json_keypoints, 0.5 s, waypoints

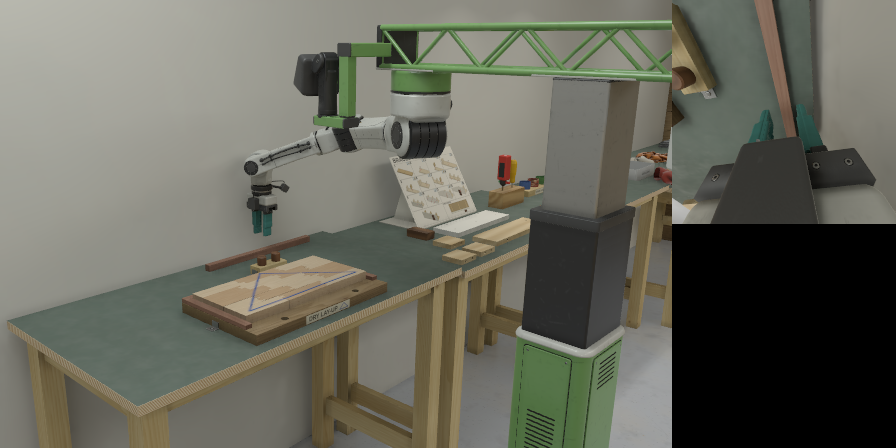R 990 -51 82, 0 1 -100, 100 5 0, 36. Base. Camera -659 1283 677, 68 -69 -26, -71 -70 1
{"arm": {"points": [990.0, -51.4, 201.7, 962.5, -52.1, 81.6, 1018.2, -49.2, 81.8]}, "base": [0.0, 0.0, 0.000]}

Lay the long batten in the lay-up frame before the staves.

{"arm": {"points": [989.4, -45.2, 137.2, 961.8, -46.1, 17.2, 1017.5, -43.1, 17.3]}, "base": [0.0, 0.0, 0.001]}
